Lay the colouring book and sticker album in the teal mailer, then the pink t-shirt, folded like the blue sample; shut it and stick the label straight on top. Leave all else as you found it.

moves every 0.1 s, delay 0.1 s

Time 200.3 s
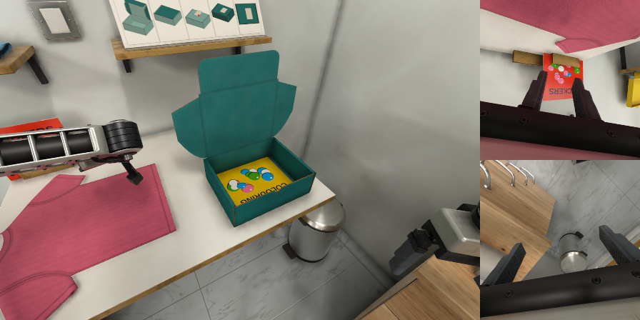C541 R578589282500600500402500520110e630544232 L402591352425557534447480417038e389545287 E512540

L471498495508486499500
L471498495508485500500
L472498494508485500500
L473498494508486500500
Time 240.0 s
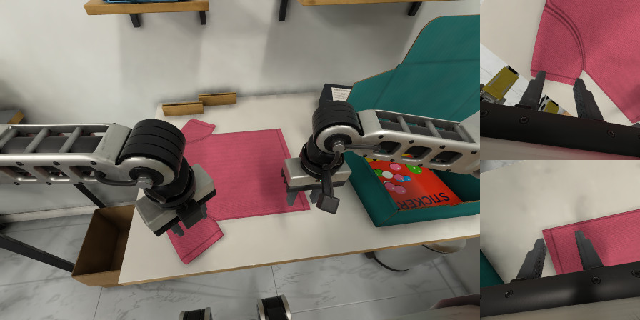C551 R536609306500600500401500487044e606557289 L478603288500600501576499565042e406549284 E492550

R499513500 L505525488
R500511500 L504522491
R500509499 L503517494500500500500
R499506500 L502513496
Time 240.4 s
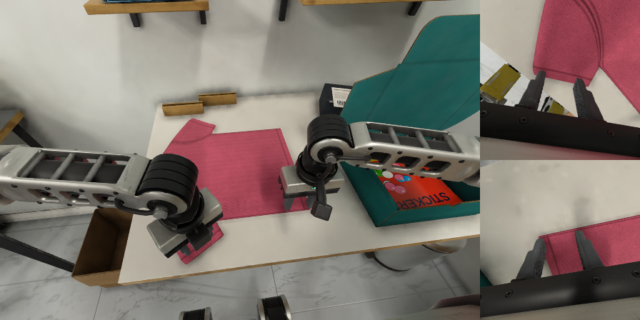C551 R536614306500600500401500487044e606558289 L480613284500600500576500565042e408554284 E492550

R499503500 L501507498
R500501500 L501502499
hold
L500500500
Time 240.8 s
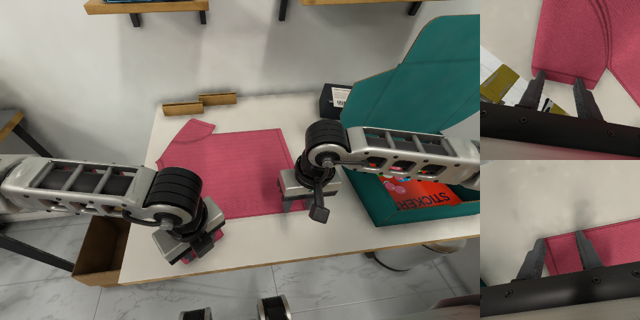C551 R536616306500600500401500487044e606559289 L481616283500600500576500565042e409556283 E492550

hold
R500501500 L500501501
R500502500 L500502500
R500502500 L500503500
R500502500 L500503500
